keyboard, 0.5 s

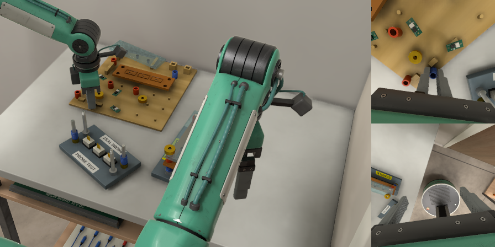R 108 617 565, 0 100 0, 15 0 -99, 110. L -220 888 1032, 0 100 0, 26 0 -96, 15. Base. Camera 917, 3 68 73, 100 -5 0

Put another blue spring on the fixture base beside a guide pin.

L> d6 r28 s15 x3
